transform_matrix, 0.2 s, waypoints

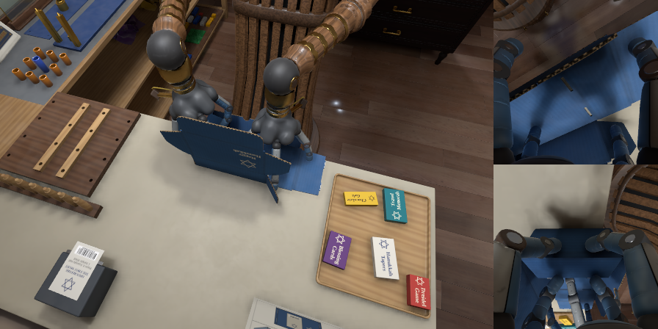R 458 -83 876, 1 20 -98, -71 69 13, 73, tips 0 -43 176, 39 -6 174, -1 49 173, -46 3 173. L 445 120 818, 15 5 -99, -28 96 0, 195, tips 0 110 179, 109 0 179, 0 -111 179, -110 0 180. Base. Camera 879 185 1555, -45 -16 -88, -31 95 -2
right matrix: -0.706 -0.709 0.009 0.458 -0.693 0.693 0.199 -0.083 -0.147 0.134 -0.980 0.876; gripper: 0.073; thumb: 0.000 -0.043 0.176; index: 0.039 -0.006 0.174; middle: -0.001 0.049 0.173; ring: -0.046 0.003 0.173
left matrix: -0.948 -0.277 0.155 0.445 -0.272 0.961 0.048 0.120 -0.162 0.003 -0.987 0.818; gripper: 0.195; thumb: 0.000 0.110 0.179; index: 0.109 0.000 0.179; middle: 0.000 -0.111 0.179; ring: -0.110 0.000 0.180
base: 0.000 0.000 0.000

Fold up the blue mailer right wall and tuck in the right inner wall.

right matrix: -0.706 -0.708 0.002 0.457 -0.707 0.706 0.039 -0.091 -0.029 0.026 -0.999 0.848; gripper: 0.057; thumb: 0.000 -0.024 0.169; index: 0.014 0.000 0.164; middle: 0.000 0.020 0.166; ring: -0.016 0.000 0.165
left matrix: -0.950 -0.271 0.153 0.444 -0.268 0.963 0.038 0.121 -0.158 -0.005 -0.987 0.807; gripper: 0.186; thumb: 0.000 0.101 0.182; index: 0.110 0.000 0.179; middle: 0.002 -0.102 0.182; ring: -0.110 -0.001 0.180
